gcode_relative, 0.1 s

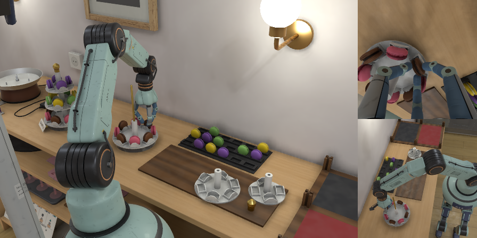R 229 -523 917, 0 1 -100, -91 -42 -1, 25, tips 0 -21 147, 18 10 146, -17 10 147. Base. Camera -681 469 1656, 53 -70 -48, -80 -59 -1

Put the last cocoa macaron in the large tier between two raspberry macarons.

G91 G1 X0.0 Y0.0 Z0.0 A0.0 B0.0 C0.0 S30.9
